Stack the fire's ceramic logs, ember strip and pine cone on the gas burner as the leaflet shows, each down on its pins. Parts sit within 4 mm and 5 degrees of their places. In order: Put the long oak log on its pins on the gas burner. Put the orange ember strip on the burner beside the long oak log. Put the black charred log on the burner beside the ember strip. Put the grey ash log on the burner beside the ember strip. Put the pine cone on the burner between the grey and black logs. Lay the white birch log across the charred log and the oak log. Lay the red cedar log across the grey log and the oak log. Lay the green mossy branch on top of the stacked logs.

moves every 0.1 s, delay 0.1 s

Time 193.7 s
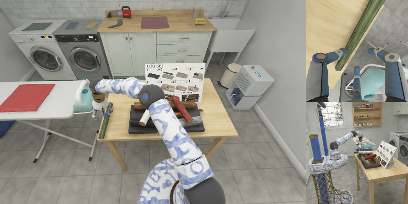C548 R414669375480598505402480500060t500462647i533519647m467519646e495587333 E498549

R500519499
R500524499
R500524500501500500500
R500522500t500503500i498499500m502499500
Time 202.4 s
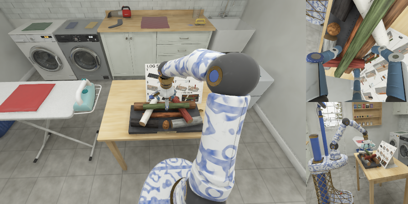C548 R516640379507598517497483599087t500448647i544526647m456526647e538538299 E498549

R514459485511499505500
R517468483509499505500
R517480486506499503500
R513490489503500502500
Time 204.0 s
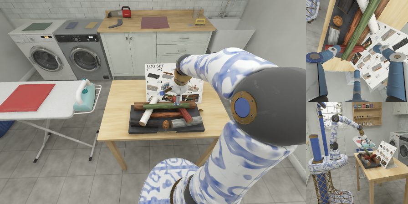C548 R524623371498594534498466594089t500447647i545526647m455526646e534530276 E498549

done
